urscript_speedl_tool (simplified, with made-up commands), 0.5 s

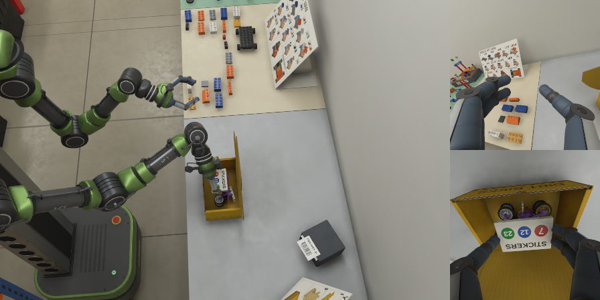R -63 1493 711, 27 96 2, -9 0 100, 84, tips 0 -50 145, 12 50 147, -12 50 147. L -152 1335 999, 88 29 38, 24 42 -88, 46, tips 0 32 145, 12 -31 146, -12 -31 146. Base. Camera 2419, -2 87 49, 100 3 0

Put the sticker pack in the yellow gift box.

right: speedl(in_tool([-0.006, 0.000, 0.053, -0.01, 0.16, 0.00]), a=5)
right: rq_move(116)
right: set_thumb([0.000, 0.000, 0.000])
right: set_index([0.000, 0.000, 0.000])
right: set_middle([0.000, 0.000, 0.000])
left: speedl(in_tool([0.000, 0.000, 0.000, 0.00, 0.00, 0.00]), a=5)
left: rq_move(162)
left: set_thumb([0.000, 0.000, 0.000])
left: set_index([0.000, 0.000, 0.000])
left: set_middle([0.000, 0.000, 0.000])
set_base([0.000, 0.000, 0.000])
